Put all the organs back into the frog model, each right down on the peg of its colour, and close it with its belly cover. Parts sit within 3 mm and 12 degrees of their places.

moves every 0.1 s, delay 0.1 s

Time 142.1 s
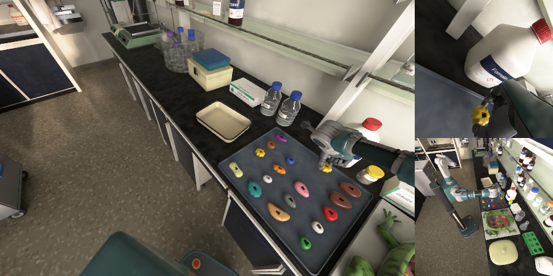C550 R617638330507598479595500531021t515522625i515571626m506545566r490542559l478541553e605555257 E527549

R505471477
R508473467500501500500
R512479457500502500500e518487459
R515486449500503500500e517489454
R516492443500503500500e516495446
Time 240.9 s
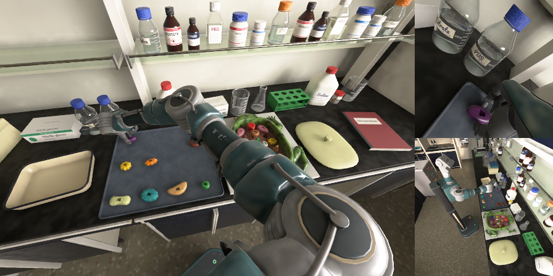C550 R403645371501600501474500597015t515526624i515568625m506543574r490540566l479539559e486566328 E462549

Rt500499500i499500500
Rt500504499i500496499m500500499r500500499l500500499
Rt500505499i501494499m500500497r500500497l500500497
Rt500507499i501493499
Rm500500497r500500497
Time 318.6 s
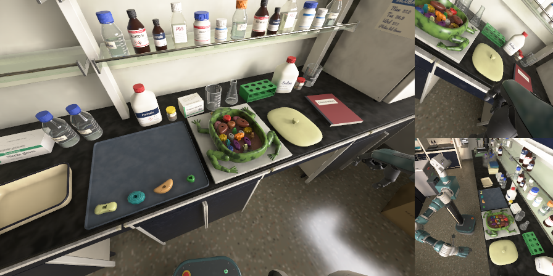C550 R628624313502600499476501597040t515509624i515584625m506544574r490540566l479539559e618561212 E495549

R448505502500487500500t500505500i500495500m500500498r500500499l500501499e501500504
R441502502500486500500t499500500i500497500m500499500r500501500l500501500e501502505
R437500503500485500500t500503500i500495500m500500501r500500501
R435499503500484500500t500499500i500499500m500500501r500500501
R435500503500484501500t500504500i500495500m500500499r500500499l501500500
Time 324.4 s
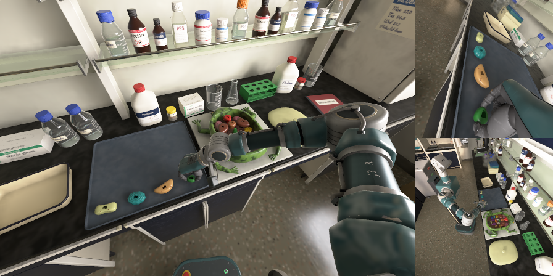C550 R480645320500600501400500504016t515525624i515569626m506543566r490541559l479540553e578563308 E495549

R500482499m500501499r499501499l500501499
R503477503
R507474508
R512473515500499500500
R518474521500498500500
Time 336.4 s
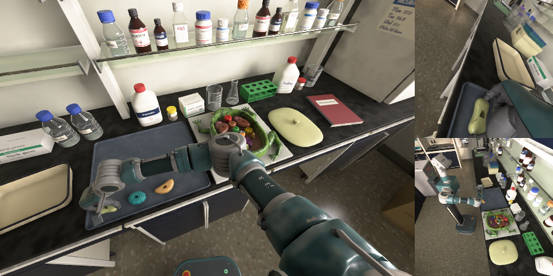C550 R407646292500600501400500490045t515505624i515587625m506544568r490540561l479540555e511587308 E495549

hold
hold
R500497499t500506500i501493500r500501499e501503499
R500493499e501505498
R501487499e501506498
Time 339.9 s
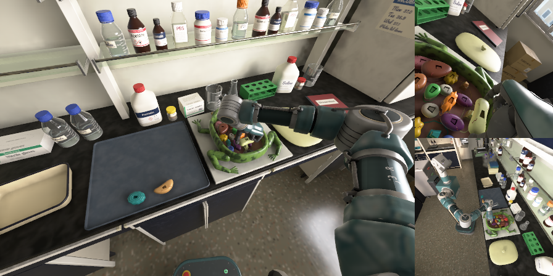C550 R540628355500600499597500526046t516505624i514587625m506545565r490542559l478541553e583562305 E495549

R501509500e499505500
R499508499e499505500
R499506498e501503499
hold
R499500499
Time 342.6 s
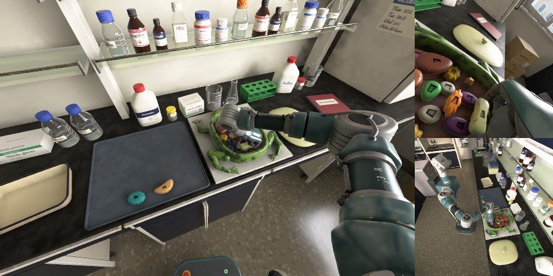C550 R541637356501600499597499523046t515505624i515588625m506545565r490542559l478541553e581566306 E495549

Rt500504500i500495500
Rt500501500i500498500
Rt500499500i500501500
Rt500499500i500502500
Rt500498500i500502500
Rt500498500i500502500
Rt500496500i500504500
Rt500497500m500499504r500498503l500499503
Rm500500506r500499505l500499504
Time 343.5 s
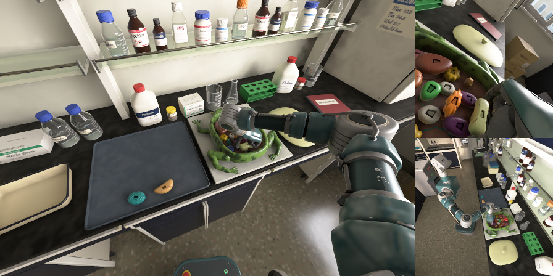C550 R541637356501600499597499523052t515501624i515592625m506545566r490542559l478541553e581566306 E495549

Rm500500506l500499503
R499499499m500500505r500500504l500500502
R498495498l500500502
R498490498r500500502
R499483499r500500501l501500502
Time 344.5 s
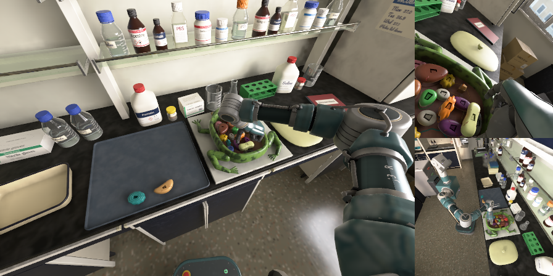C550 R540626356501600499597499523056t515499624i515595625m506544574r490540566l479540559e582561306 E495549

R480499489500498500500e489493507
R471499485500496500500e484488510
R462499481500495500500e477487513
R455499478500494500500
R449500475500494500500
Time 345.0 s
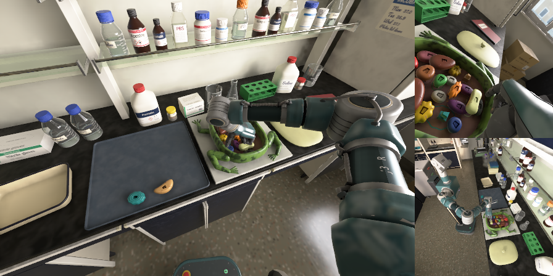C550 R525626349501600500595499530064t514493624i515600625m506544574r490540566l479540560e572556312 E495549

R446500472499493500500
R445500472500493500500
R445500472500493500500
R445501472500493500500
R446504472500493500500
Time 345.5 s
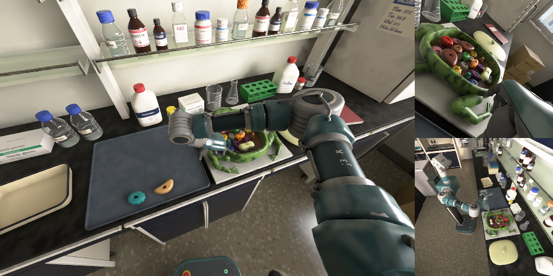C550 R496626334501600500591499542064t514493624i515600625m506544574r490540566l479540560e549562318 E495549

R446507473500493500500
R446510473500493501500e438466501
R448513474500493501500e440476497
R453513477500494500500e457519492
R461517480499495500500e471541490
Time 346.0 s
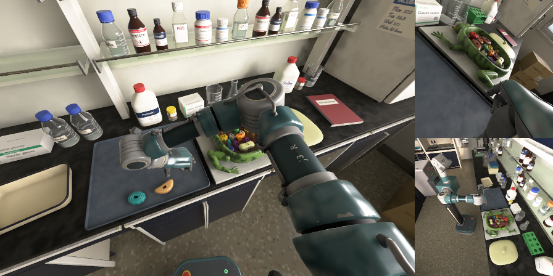C550 R468631320501600500584499554064t515493624i515600625m506544574r490540566l479540560e521562317 E495549

R470516485500496500500e475539488
R478514489501497501500e483528490
R485511492501498501500e490516493
R493507496e495508496
R498505498
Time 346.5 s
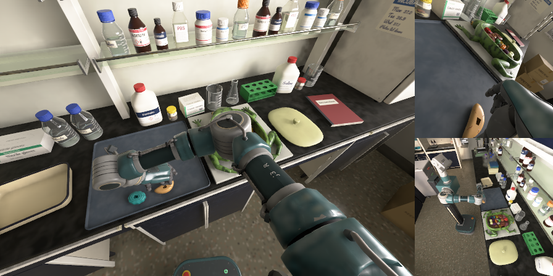C550 R454639313501600500581499558064t515493624i515600625m506544574r490540566l479540560e512575312 E495549

hold
R501501499
hold
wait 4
R501500500
hold
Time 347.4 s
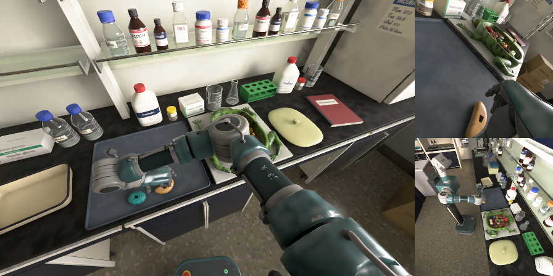C550 R454640313501600500581499558064t515493624i515600625m506544574r490540566l479540560e512575312 E495549

hold
hold
R500503498499500500500
R500508497e501509498
R500511498e501515496
R500511499t500504500i500496500e501513496
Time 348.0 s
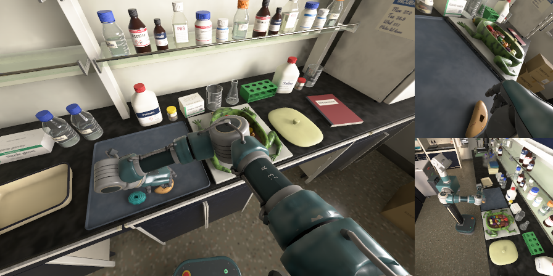C550 R454642313501600499581500558064t515493624i515600625m506544574r490540566l479540560e512579312 E495549

R500510499t501504501i501496501e501510497
R500507499t501507501i501493501m500500497r500500498l500500498e500507498
R500504499t500501500i500499500m500500501r500500501l500499500e501504499
Rt500504500i500496500m500500499r500500499l500500499e500502499
Rt500499499i500502499m500500502r500500501l501500501
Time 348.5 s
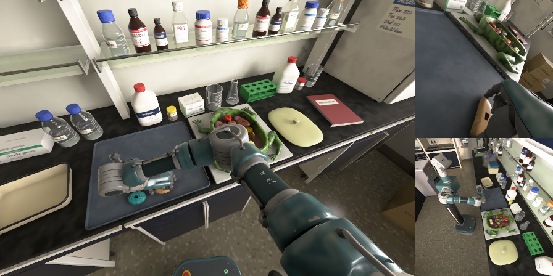C550 R454646313501600499581500558056t515498625i515594626m506544573r490540565l478539559e512582310 E495549

Rt500500499i500500499
Rt500503500i500497500
Rt500505500i500494500
Rt500506500i500494500
Rt500504500i500497500
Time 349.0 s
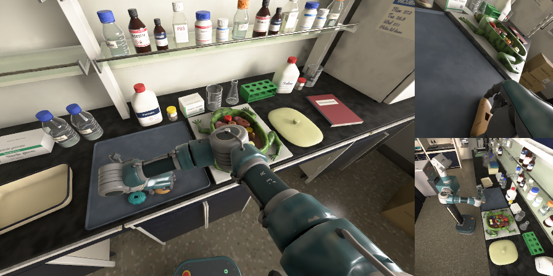C550 R454646313501600499581500558052t515500624i515592625m506544574r490540566l479539559e512582310 E495549

Rt500508501i500493501m500500497r500500498l500500498
Rt500507501r500500497
Rt500509501i500491501m500500497l500500497
Rm500500497r500500497
Rm500500497r500500497l500500498
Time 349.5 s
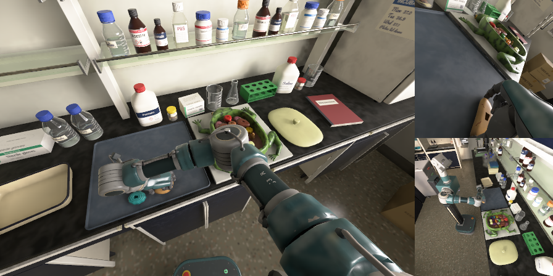C550 R454646313501600500581500558051t515501624i515592625m506544571r490540563l479539556e512582310 E495549

Rm500500497l500500498
R500499499m500500497r500501497l500501498
R500497499
R500493499e500492503
R500487499e499485505
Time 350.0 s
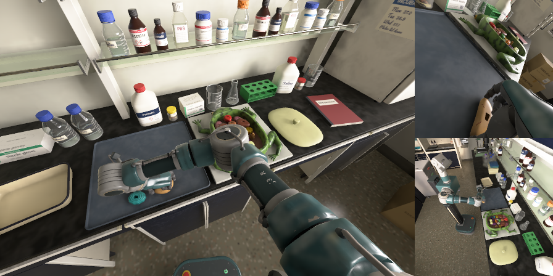C550 R454645313501600500581500558051t515501624i515592625m506544567r491541559l479540554e512581311 E495549

R501482499m500500499r499501499l500501499e500481506
R505477502500498499500e505480507
R511474506500496499500e511477509
R519472511500493500500e524475512
R527473516500490500500e534473513
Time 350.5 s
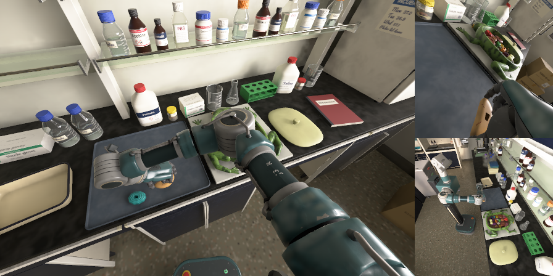C550 R459632316501600500577499563051t515501624i515592625m506544566r490542558l478541553e518569316 E495549

R536480521500487500500e541465512
R542488525500484500500e550465509
R548493529500482500500e560472505
R551496531500482500500e566480499
R552497531500481500500e568482492
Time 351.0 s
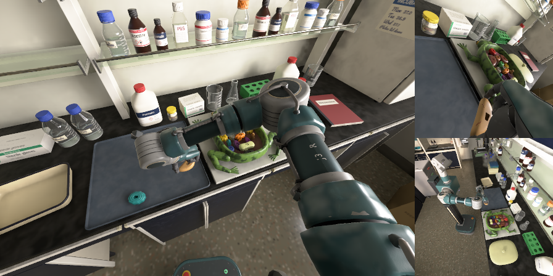C550 R483626331501600500555500583051t515501624i515592625m506544566r490542558l478541553e547554319 E495549

R551498531500481500500e571491485
R551500531500481500500e570496478
R551499532500481500500e565495473
R551498532500480500500e559492469
R551500531500480499500e553493467
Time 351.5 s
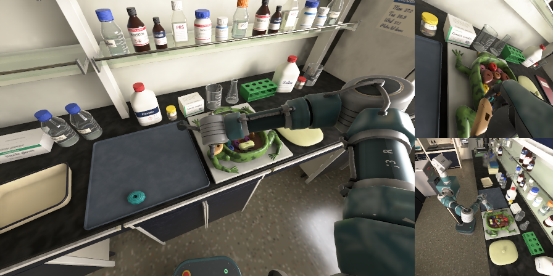C550 R511626349501600499521501598051t515501624i515592625m506544566r490542558l478541553e582548306 E495549

R551500531501481500500e544497467
R550499532501481500500
R548500530501482500500
R544500528501483500500
R537502523501486500500
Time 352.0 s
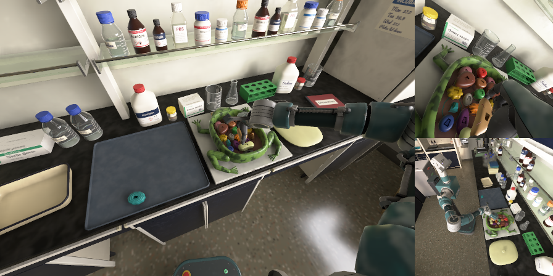C550 R538627366501600499487501599051t515501624i515592625m506544566r490542558l478541553e600548291 E495549

R529503518501489500500e506499493
R520504512500492499500
R512505508500495499500
R505507503501497500500
R501509500
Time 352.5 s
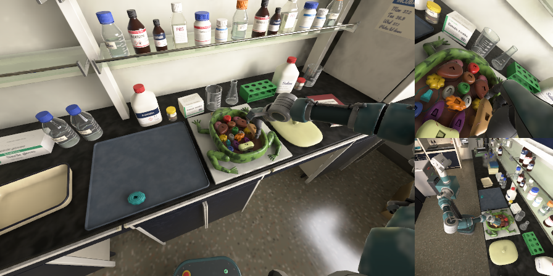C550 R548630372502600500473501596051t515501624i515592625m506544566r490542558l478541553e602549289 E495549

R499508499
R499506499t499508500i501491500
hold
R499500498
hold
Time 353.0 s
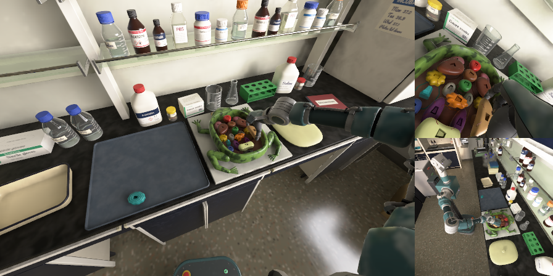C550 R548633372501600500473500596052t514501624i515591625m506544566r490542558l478541553e602550289 E495549

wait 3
R498499499
Rt501509501i500492501
R498499499
hold
hold
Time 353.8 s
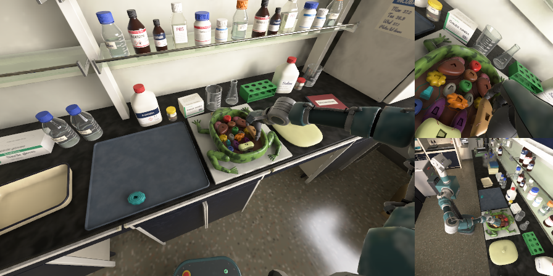C550 R548633372501600500473500596051t514501624i515592625m506544566r490542558l478541553e601550289 E495549

hold
R499501498
R500503498500501500500
R500504499
R499504499
R498504499
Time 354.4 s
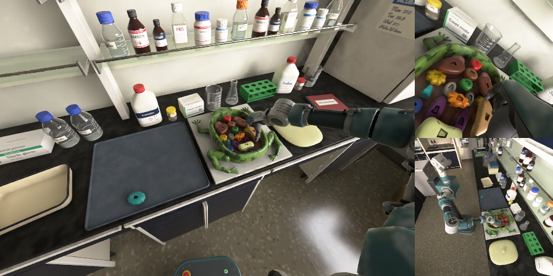C550 R548635372501600500474501597051t515501624i515592625m506544566r490542558l478541553e601551290 E495549

R499504499
R500504499
R499505498
R499504498
R499503499
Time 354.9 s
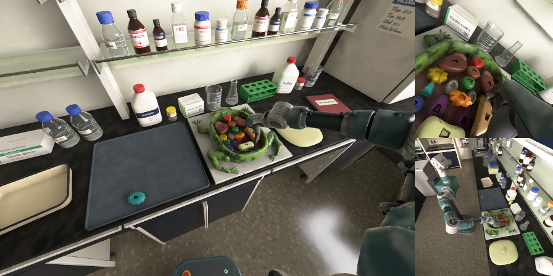C550 R548637372501600500474501597051t515501624i515592625m506544566r490542558l478541553e601552290 E495549

hold
R499500499t502509500
hold
hold
Rt500504500i500496500
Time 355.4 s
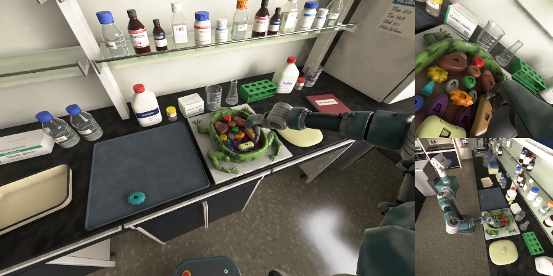C550 R548638372501600500474501597051t516501624i515592625m506544566r490542558l478541553e601552290 E495549

Rt499500500i500499500
Rt499499500i500501500
Rt499498500i500502500
Rt500498500i500502500
Rt500497500i500503500
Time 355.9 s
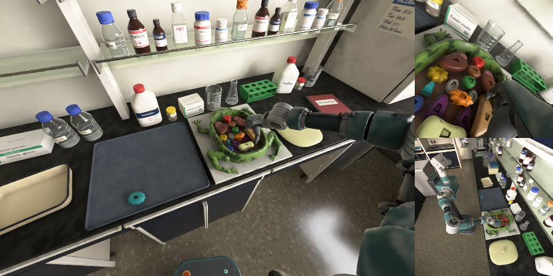C550 R548638372501600500474501597055t515499624i515594625m506544566r490542558l478541553e601552290 E495549

Ri500504500m500500503r500500502l500500502
Rm500500505r500498503l500500503
Ri500501500m500500506r500497504l501498505
Rm500500505r500498504l501498503
R499497498r500500502l500500502
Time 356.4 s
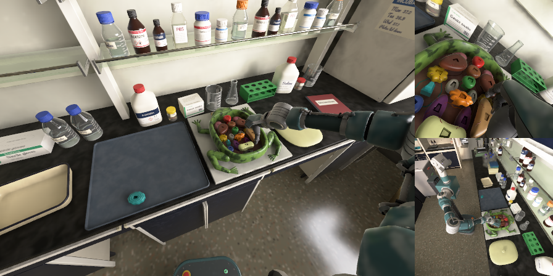C550 R548638372501600500474501597059t515496624i515598625m506544572r490539563l479540557e601552290 E495549

R499493498m500500502r500500502l500500502
R499487498r500500502
R499480498r500500502e501490498
R499478499
R499479499r500501501l501499500
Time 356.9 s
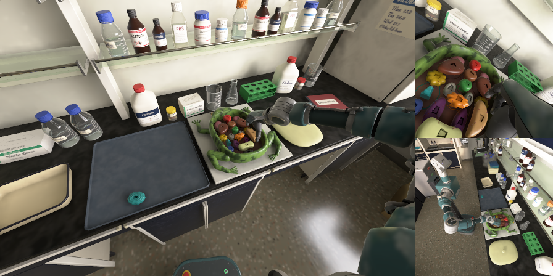C550 R548630372501600500474500597059t515496624i515598625m506544574r490540565l478540559e602548289 E495549

R496485497t500507500i500494500
R491493494500498500500
R485498490500496500500i500495500
R477500486500494500500t500506501i500496501
R468500480500492499500t500501500i500498500
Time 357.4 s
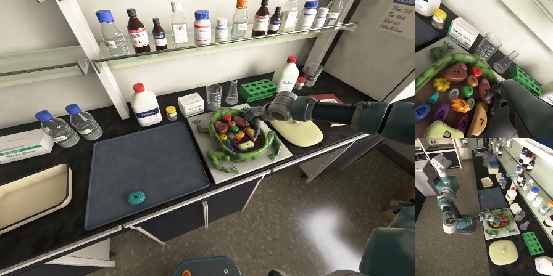C550 R542626368501600500469500595048t515504624i515591625m506544574r490540566l479539559e602547288 E495549

R459500475500491500500i500499500e494497507
R453499472500489500500t500498500
R450499469500488500500
R448500467500487500500
R447500467500487500500e481498518
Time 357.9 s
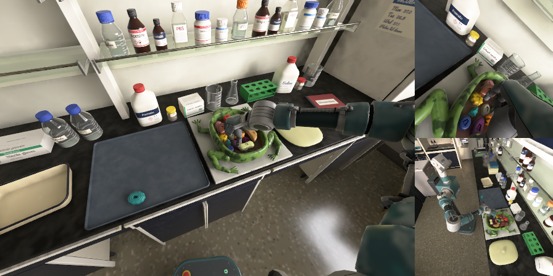C550 R517626353502600501449500586048t515503624i515590625m506544574r490540566l479539559e597547294 E495549

R447500468500487500500
R446499468500487500500
R447500467499487500500
R447500467500487500500e469500522
R447500468500487501500
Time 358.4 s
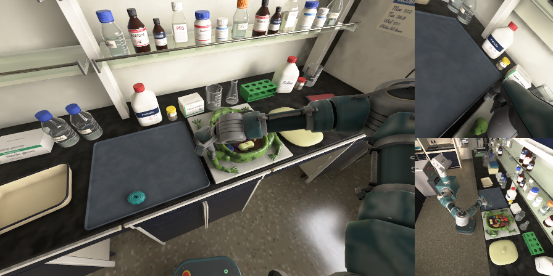C550 R488626336502600501430501571048t515503624i515590625m506544574r490540566l479539559e581547306 E495549

R447502468500487500500
R448505468500487500500
R447506468500487501500e455508517
R447508468500487501500e451508515
R447510468500487500500e450511513
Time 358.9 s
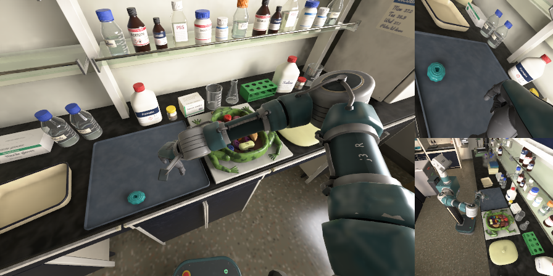C550 R460628319501600501414500552048t515503624i515590625m506544574r490540566l479539559e558550317 E495549

R449512469500488500500e451513509
R453515471500489501500
R459514474500490501500
R466512479500491500500e463511499
R474512484500493500500e471508498
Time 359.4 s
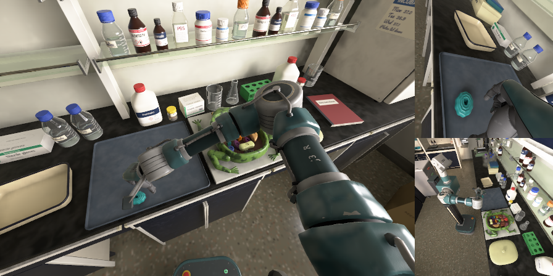C550 R436636305501600501406501533048t515503624i515590625m506544574r490540566l479539559e533558319 E495549

R482510489500496501500e481507498
R490507493500498501500e491505499
R496504497e496506499
R499502499e501503500
hold
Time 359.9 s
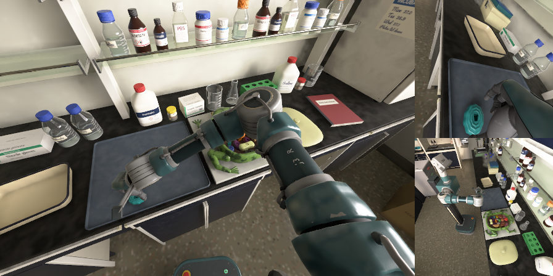C550 R431640302500600501404500529048t515503624i515590625m506544574r490540566l479539559e528561318 E495549

hold
R500500499
hold
hold
hold
R501500499
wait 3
R500505499
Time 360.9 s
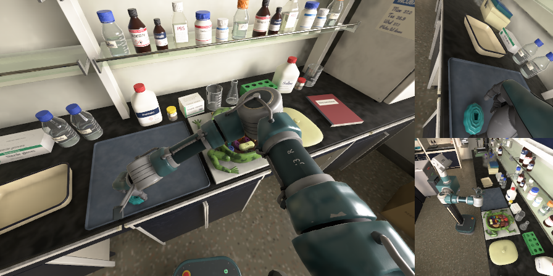C550 R431640302500600501404500529048t515503624i515590625m506544574r490540566l479539559e528561319 E495549

R501509499501500499500
R501511499
R500511499t500503500i500498500
R500510499
R500508499t500507500i500493500m500500498r500500498l500501498
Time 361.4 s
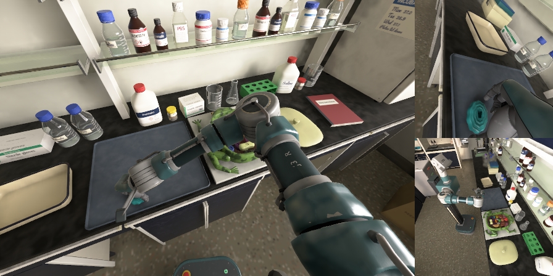C550 R431645302501600502404501529046t515505624i515589625m506544574r490540566l479539559e528565318 E495549

Rt499500500i500499500m500500501r501500500l500501500
R499501499t500505500i500496500m500500499r500500499
Rt500502500m500500501r500500501l500500501
R500500499t500504500i500495500
Rt500504500i500495500
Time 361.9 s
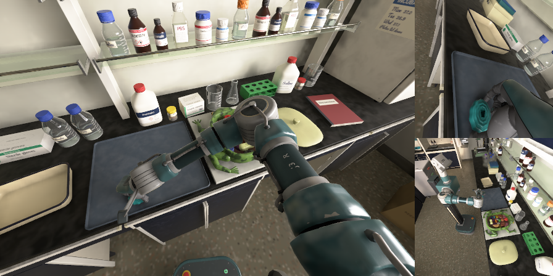C550 R431646302501600502404501529038t515510624i515583625m506544574r490540566l479540559e528566318 E495549

Ri500499500
Ri500497500
Rt501506500i501494500m500500497r500500497l500500498
hold
Ri501493500m500500497r500500497l501500497
Rt500507499m500500497r500500497
Rm500500497r500500497l501501498
Rm500500497r500500497l500500498
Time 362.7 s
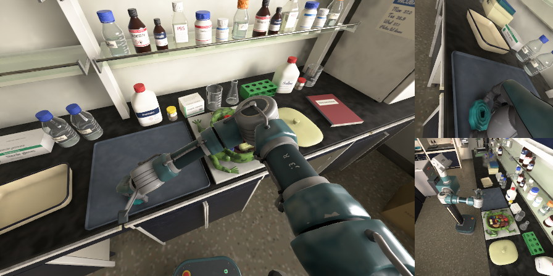C550 R431646302501600502404501529036t515511624i515581626m506544570r490540562l479540556e528566318 E495549

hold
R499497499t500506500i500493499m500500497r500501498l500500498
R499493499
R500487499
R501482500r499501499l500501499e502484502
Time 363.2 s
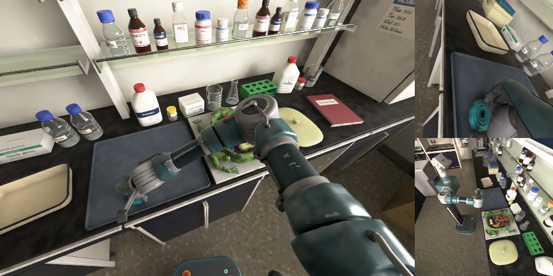C550 R431644302501600502404501529036t515511624i515581625m506544565r490541559l479540553e528564318 E495549

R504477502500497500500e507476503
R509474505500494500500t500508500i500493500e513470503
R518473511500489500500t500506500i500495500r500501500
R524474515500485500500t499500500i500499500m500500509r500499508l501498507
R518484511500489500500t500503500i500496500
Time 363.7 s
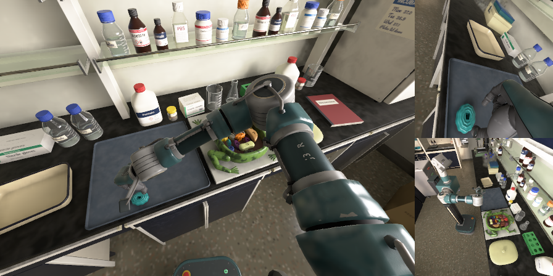C550 R437632306501600502401500517023t515520624i515572625m506544565r490542558l478541553e536547319 E495549

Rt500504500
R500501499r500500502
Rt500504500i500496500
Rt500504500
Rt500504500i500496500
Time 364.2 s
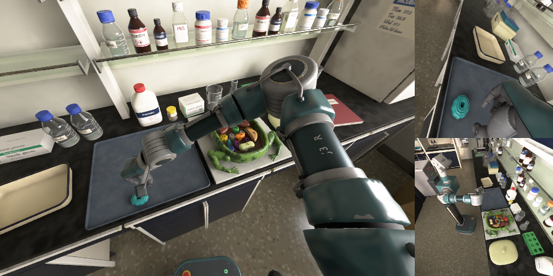C550 R441629308501600502401501510017t515524624i515568625m506544574r490540566l479539560e538544319 E495549

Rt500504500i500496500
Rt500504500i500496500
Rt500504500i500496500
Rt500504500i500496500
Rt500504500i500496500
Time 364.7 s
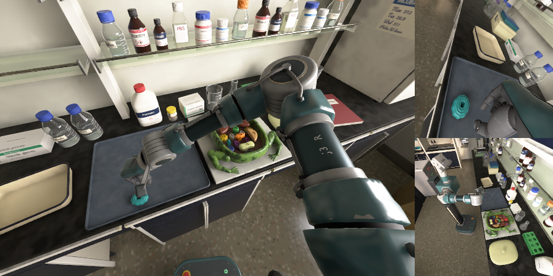C550 R440629308501600502401501510008t515530624i516563625m506544574r490540566l479539560e538544319 E495549

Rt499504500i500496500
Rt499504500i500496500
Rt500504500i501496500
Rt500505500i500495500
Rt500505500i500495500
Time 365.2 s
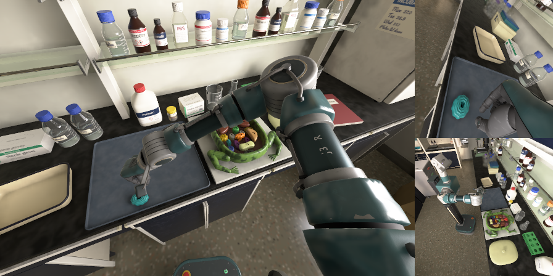C550 R440629308501600502401501511000t515536624i516557625m506544574r490540566l479539560e538544319 E495549

Rt500501500i500498500
R498503497t500492500i499509500
R496507495501502500500t500486500i499516500
R491510489502505500500t500482500i499520500
R484510482503508500500t500481500i499519500
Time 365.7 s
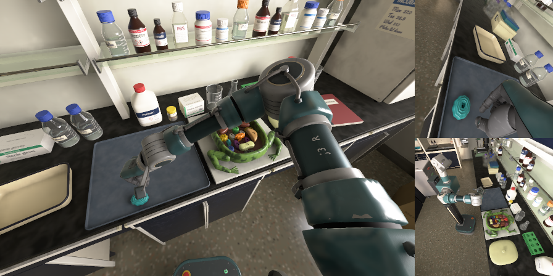C550 R439631307501600503401500513010t515529625i515565626m506544574r490540566l479539560e536549319 E495549

R484507483503507500500t500481500i499518500
R490504489502505500500t500483500i500516500
R496502495
hold
hold
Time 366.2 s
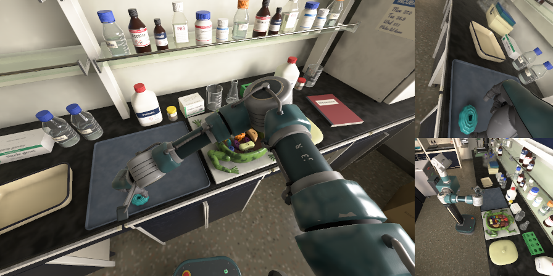C550 R434634301501600506402500522047t515505625i515589626m506544574r490540566l479539560e531555319 E495549

hold
R499503500499500500500
R499506500498500500500
R500510500497500500500
R500513499497499501500
